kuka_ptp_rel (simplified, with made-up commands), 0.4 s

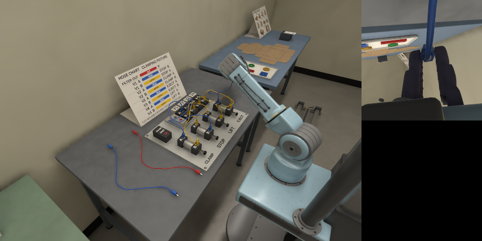R joints 14 65 -55 87 105 27 106, 549 -533 80, 37 -65 -67, 87 49 2, 14. Torso joints 510. Base. Camera 111 682 747, 46 -61 -64, -81 -59 -1

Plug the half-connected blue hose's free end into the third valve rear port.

PTP_REL {A1 1.80, A2 -11.40, A3 5.11, A4 -0.87, A5 -30.59, A6 18.47, A7 -2.01}
GRIP(0.0)
